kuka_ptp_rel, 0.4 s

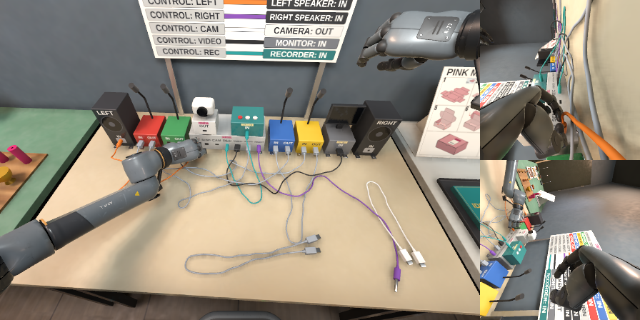R joints 30 126 -36 124 10 18 53, 550 -267 396, 73 -2 -68, 27 93 26, 11, tips 16 27 123, 25 65 125, 6 44 74, -13 41 67. L joints 25 52 -53 89 4 7 -9, 655 158 36, 84 -8 -54, -5 97 -23, 0, tips 17 -35 108, 24 -51 108, 6 -45 64, -13 -42 57. Torso joints 630. Base. Head 0 50. Camera 123 1 600, 64 0 -76, 0 -100 0

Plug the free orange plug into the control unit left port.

R: PTP_REL {A1 1.48, A2 0.44, A3 -1.49, A4 0.52, A5 0.51, A6 0.10, A7 -0.51}
R: GRIP(10.6)
L: PTP_REL {A1 0.37, A2 -0.26, A3 -0.15, A4 -0.35, A5 0.03, A6 -0.02, A7 0.03}
SET_base({forward 0.3, left 0.0, turn_left -0.09})
